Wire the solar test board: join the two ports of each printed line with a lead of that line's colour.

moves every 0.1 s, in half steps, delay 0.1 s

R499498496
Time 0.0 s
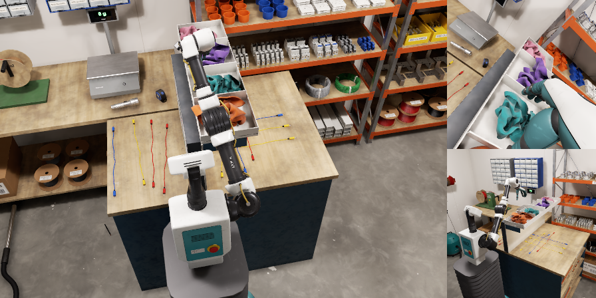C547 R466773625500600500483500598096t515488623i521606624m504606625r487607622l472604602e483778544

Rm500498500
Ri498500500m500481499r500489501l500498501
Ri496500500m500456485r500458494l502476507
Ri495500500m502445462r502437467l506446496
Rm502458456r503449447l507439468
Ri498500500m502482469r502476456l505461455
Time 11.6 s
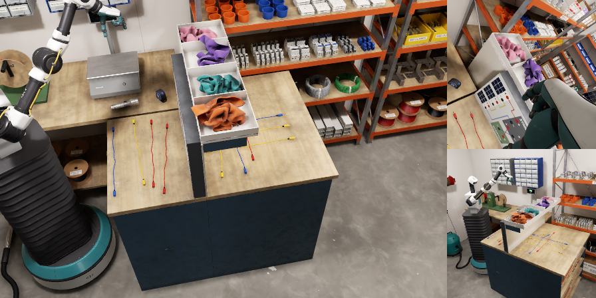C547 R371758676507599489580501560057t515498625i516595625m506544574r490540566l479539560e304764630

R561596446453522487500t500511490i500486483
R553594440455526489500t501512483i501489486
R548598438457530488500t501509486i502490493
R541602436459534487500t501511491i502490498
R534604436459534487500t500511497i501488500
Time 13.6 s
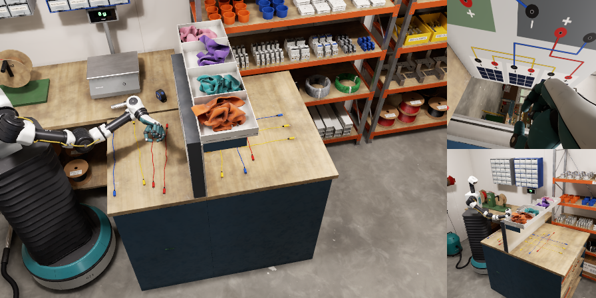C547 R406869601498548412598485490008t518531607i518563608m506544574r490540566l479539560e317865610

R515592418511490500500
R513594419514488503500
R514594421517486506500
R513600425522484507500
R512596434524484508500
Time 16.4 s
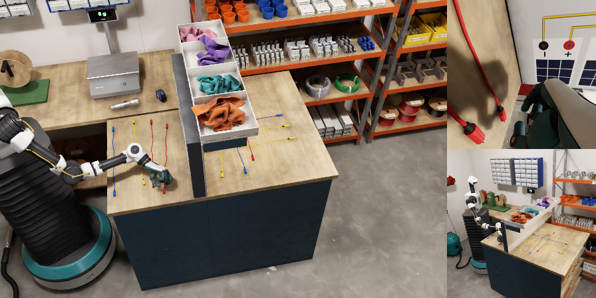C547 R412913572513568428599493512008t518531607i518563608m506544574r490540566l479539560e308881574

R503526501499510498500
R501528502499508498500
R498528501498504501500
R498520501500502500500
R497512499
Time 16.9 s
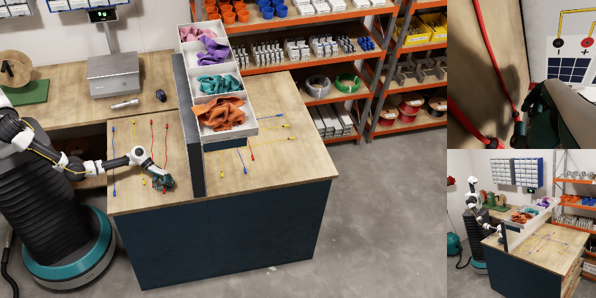C547 R413920572509568427600493505008t518531607i518563608m506544574r490540566l479539560e310880579

R497506499
hold
hold
Rt501504501i500495500
hold
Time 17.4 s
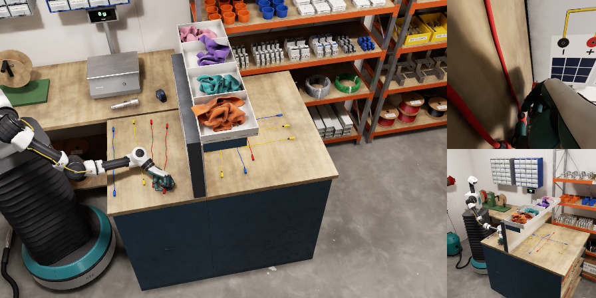C547 R413922572509568427600493505007t516531606i518563608m506544574r490540566l479539560e310879580

Ri501495500
Ri501495500
Rt502502498i501495498
Rt503512492i503486491m500500498r500500497l500500498
Rt504521485i505480484m500500497l501500497
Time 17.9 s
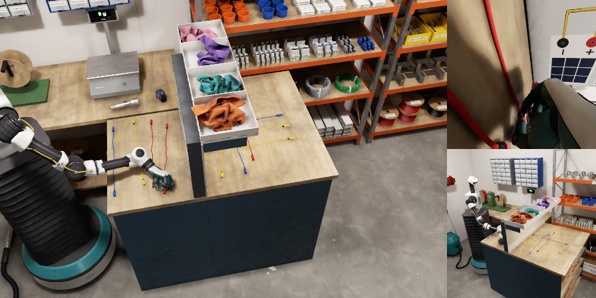C547 R414922572509568427600493505002t516534607i518559608m506543574r490540566l479539560e310879580

Rt504524484i505478483m500500497r500500497
R494498500t505525484i506476483m500500497r500500497l501501497
R494486500i506476482m500500497r500500497
R494464500498500501500t504525483m500500497r500500497l500500498
R489416498493498498500t503524483i505477482m500500497r500500497l500500498
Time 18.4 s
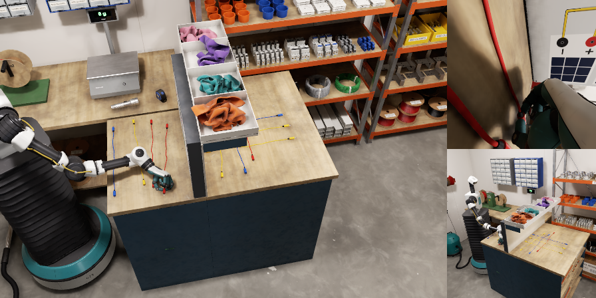C547 R413921571508568427600493505001t518534607i518558608m506544569r490540561l479540555e310880580

R477376496489496498500t502520486i504481486m500500497l500500498
R468354493484492497500t501516490i503485490m500500497r500501497l500501498
R459352492479490495500m500500497l500501498
R454354491475488494500t502519488i503482487m500500497r500501498l500501498
R452352492473488495500t503521486i504480485m500501498r499501499
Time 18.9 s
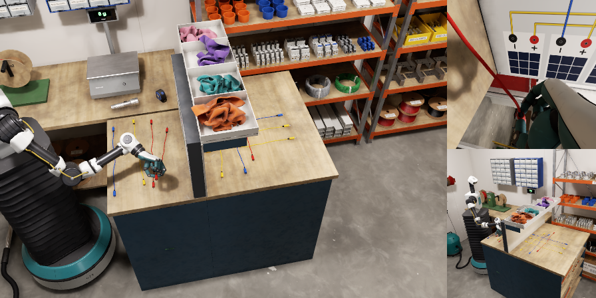C547 R407888570516558420599491513001t517535606i519558609m506544564r490541557l478541552e307881572

R452354490473488495500t504523485i505478483l500501499
R449354489470486494500t504525482i505476480r499501499
R449358489468486495500m500501500r500502499
R447358489468486495500
R447358489469486492500
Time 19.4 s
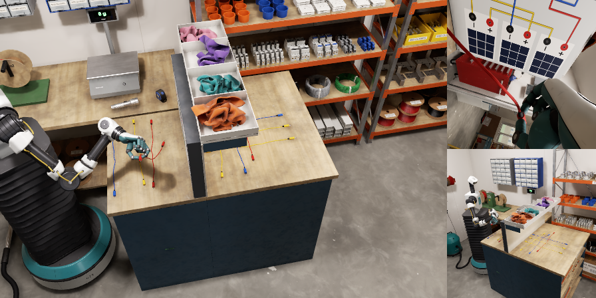C547 R395851566529534411596491528002t517535606i519558609m506545563r490543556l478542551e308879563

R445356490468486493500t504524483i505477482
R448364491468486493500
R450368492468486493500
R458386496470486494500t503520487i504480485m500500499r500500499
R464404500475488494500t502516490i503484489m500501498r500501498l500501499
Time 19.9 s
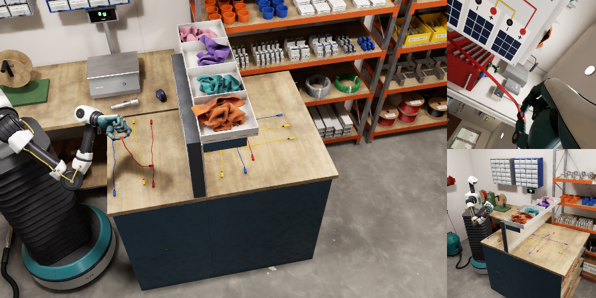C547 R382814563543506410590494543002t517535606i519558609m506545563r490543556l478542551e315872557

R472426504479490495500t501512493i502488492r500501499
R479444508483492495500m500500499
R486462509487494498500m500499501r500500501l500499501
R493476509491496499500
R495486508493498498500
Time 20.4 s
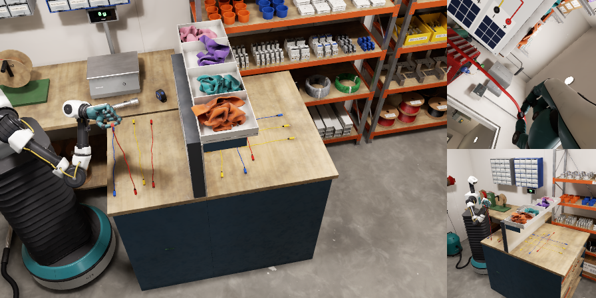C547 R377799564550491414586499550002t517535606i518558609m506545561r490544555l478542550e321867557

R497490510495498498500
R498498513496498499500
R502508523496496501500
R506526540496496506500
R512542557495494510500
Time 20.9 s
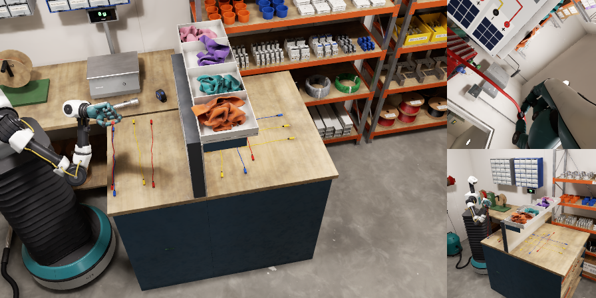C547 R378799567552487416585501553002t516534606i518558609m506545562r490544555l477542551e320869562

R520556572495490515500
R524564578494486519500
R530574587492482524500
R533580592491478529500
R539586594492472537500
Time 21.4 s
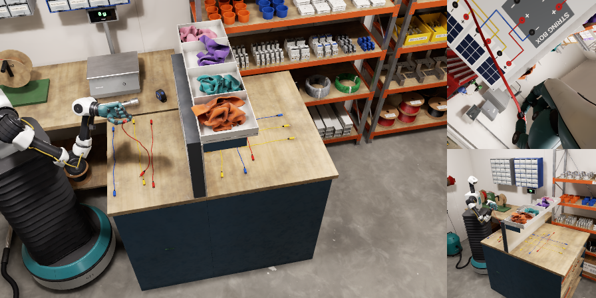C547 R385817587564492423577519561002t516535606i518558609m506545562r490544555l477542551e308880588

R543590595495464544500t502515492i503485490m500500501r500499500l501500500
R550592590501456549500t503517490i504483488
R553596581507452549500t503520488i504481486
R556602567513454546500t504522486i505479483
R559610557518456543500t504524484i506477481
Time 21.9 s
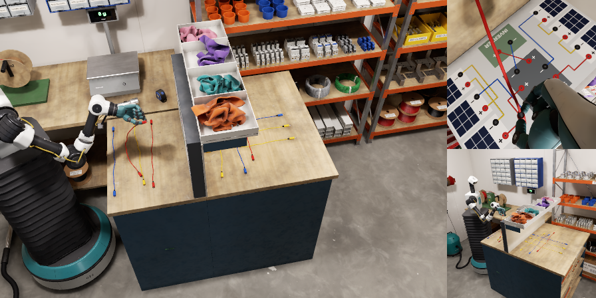C547 R399843612584521450538543582002t517535606i518558609m506545563r490543556l478542551e306880597

R559616551522462537500t504525483i506476480
R558620547525468533500
R554622542527472528500
R554624538530474525500
R553618530534478524500
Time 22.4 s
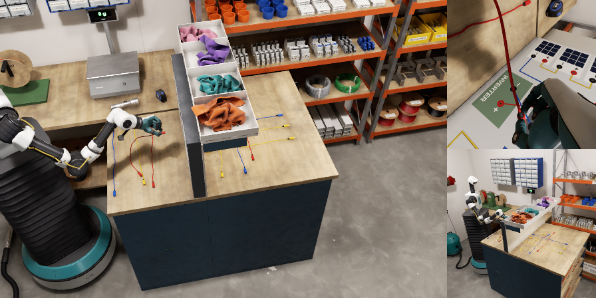C547 R414877626583554484499531595002t517535606i518558609m506545563r490543556l478542551e313877583

R556608524537482525500
R547574517535486521500
R535538509530492517500
R518508502518496508500
Ri506477481
